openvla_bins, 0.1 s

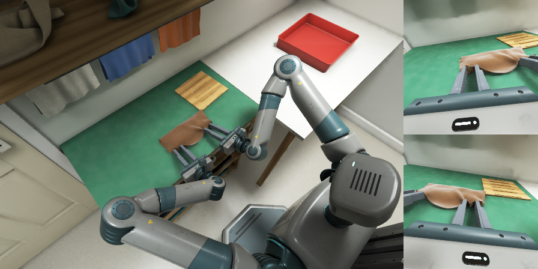R 36 -29 1047, -71 -38 60, 68 -61 41, 25. L -99 70 988, -56 -48 67, 80 -53 29, 25. Base. Camera 903, 0 -52 -85

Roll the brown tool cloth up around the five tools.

128 128 129 128 128 128 50 128 128 128 128 128 128 50 126 128 128
